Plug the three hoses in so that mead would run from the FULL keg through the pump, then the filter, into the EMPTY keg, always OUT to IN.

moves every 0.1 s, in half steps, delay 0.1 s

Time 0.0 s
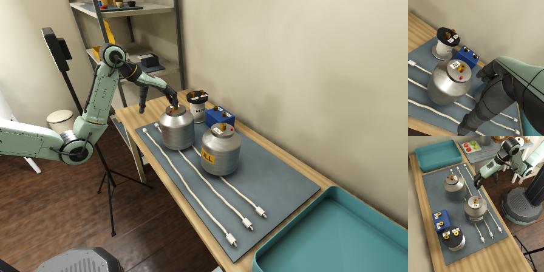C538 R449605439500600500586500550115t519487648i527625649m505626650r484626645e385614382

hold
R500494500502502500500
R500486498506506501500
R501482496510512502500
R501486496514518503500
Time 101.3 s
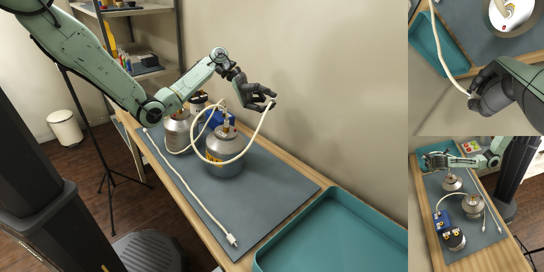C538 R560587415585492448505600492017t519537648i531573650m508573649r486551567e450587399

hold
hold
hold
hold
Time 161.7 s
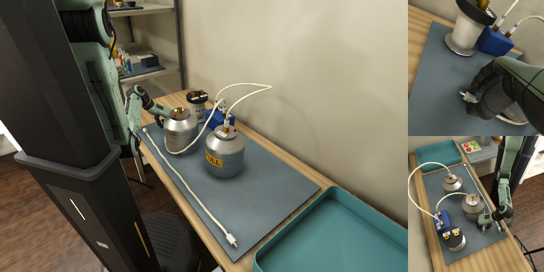C538 R443669493499600509600500507036t520528648i531584650m508584650r487548579e422624396

R500520498500502498500
hold
R500502500500500500500
hold
Ri500498500m500498500
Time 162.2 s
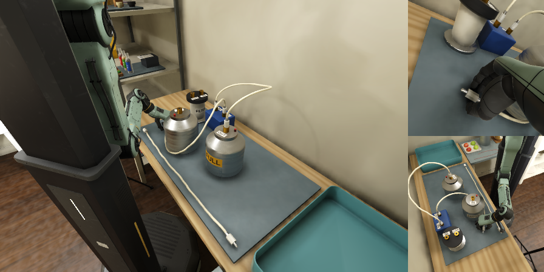C538 R443671492500600509600499506036t520528648i531583650m508583650r487548579e422624396

Rt500504500i500495500m500495500
hold
Ri500495500m500494500
Rt500503501i500495500m500494500
Rt500503501i500495500m500494500
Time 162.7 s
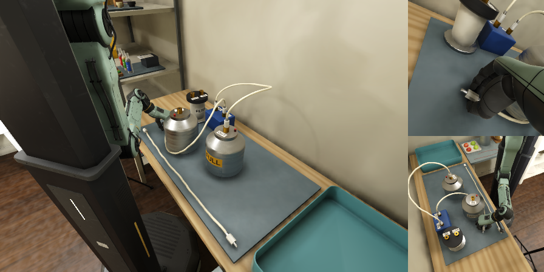C538 R443671492500600509600499506027t520532648i531578650m508580650r487548579e422624396

Rt500504500i500495500m500494499
Rt499506500i500495500m500493499
Rt499506500i500497500m500494500
Rt499500500i500500499m500498500
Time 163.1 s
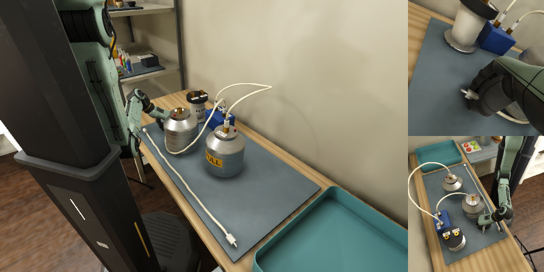C538 R443671492500600509600499506018t519536650i531573651m508574650r487548579e422624396

Rt501506498i499496499m500498499
Rt501512496i499493498m500495497r500500497
R498498500t502517495i499491498m500493497r500500496
R495476497499496496500
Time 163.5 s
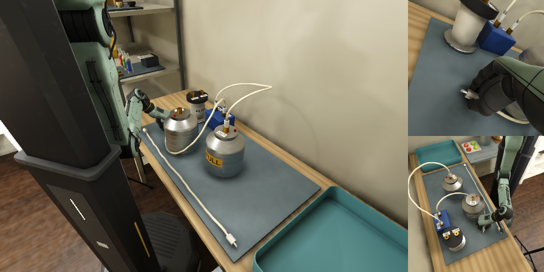C538 R443671492500600509600499506017t519537649i531573650m508574650r487548578e422624396

R491454496498490489500i499491497m499492497r500500497
R487452493496482481500r500500497
R485460491493478476500i498491497r500500497
R486468489491478474500r500501497
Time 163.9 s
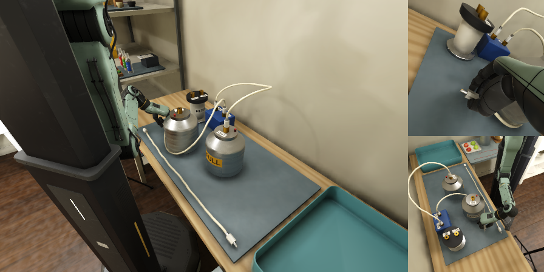C538 R441662491512599506597487518016t519537649i531572650m508573650r487548573e422624394

R486472487491478472500r500501497
R487472485491478472500
R487472483491478472500r500501497
R487470481489480471500
